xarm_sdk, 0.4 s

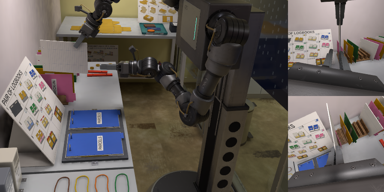R 613 -97 1159, 55 -14 -82, -25 -97 -1, 2. L 501 -50 1069, 97 -23 -5, -24 -93 -27, 20. Base. Camera 613 1293 1616, -20 -87 -46, -98 20 5
right.set_servo_cartesian([612.6, -97.4, 1159.0, -179.6, -34.9, -14.8])
right.set_gripper_position(18)
left.set_servo_cartesian([500.8, -49.6, 1068.7, -99.5, -73.9, -94.4])
left.set_gripper_position(157)
base.move(0.0, 0.0, 0.0)

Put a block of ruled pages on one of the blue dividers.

right.set_servo_cartesian([612.8, -97.9, 1159.0, -179.7, -35.0, -14.8])
right.set_gripper_position(0)
left.set_servo_cartesian([512.2, -62.6, 1082.2, -100.3, -81.8, -94.1])
